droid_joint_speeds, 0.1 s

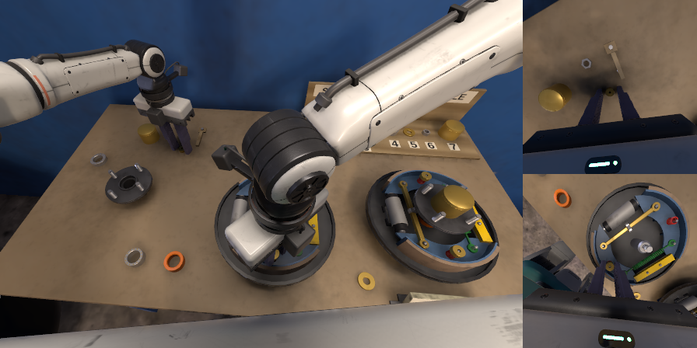R joints 108 16 -106 130 97 -70 73, 261 -36 104, 0 0 -100, 60 -80 0, 19. L joints 87 19 -106 51 99 -75 7, 609 196 14, 0 0 -100, -40 -92 0, 35. Torso joints 367. Base. Head -4 54. Camera 142 -5 506, 58 -4 -81, -7 -100 0

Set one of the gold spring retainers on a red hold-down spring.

[0.00, -0.01, 0.00, 0.00, -0.01, 0.00, 0.01, 0.77, 0.00, 0.00, 0.00, 0.00, 0.00, 0.00, 0.00, 1.00, 0.000, 0.000, 0.000, 0.00, 0.00, 0.00]
